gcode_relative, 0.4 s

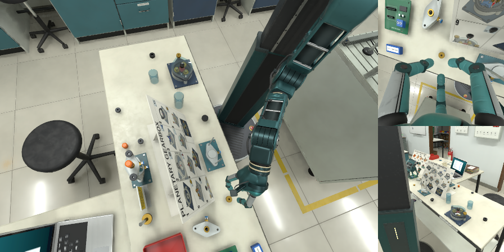R 534 -68 136, 35 -5 -94, -90 -29 -32, 36, tips 0 -26 152, 23 13 152, -23 13 153. Base. Camera 595 -276 787, -37 -4 -93, -26 96 6

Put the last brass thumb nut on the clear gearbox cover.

G91 G1 X-0.9 Y4.5 Z-19.7 A-2.0 B0.0 C5.6 S39.4
M100 (thumb) 0.0 -1.9 0.0
M100 (index) 1.7 1.1 0.4
M100 (middle) -0.8 1.1 -0.1
